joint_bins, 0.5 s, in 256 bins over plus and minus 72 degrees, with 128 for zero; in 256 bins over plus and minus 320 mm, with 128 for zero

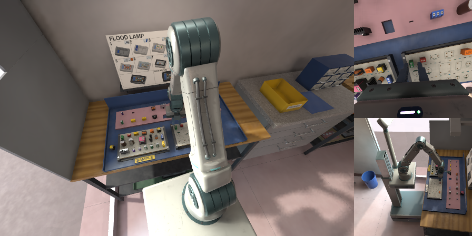R joints -3 27 -7 125 6 29 2, 465 -22 882, 0 0 -100, -20 -98 0, 24. Torso joints 524. Base. Head -18 51. Camera -5 127 1530, 60 -19 -78, -31 -95 0

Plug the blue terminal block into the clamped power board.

121 141 105 106 151 142 181 55 128 128 128 128 128 128
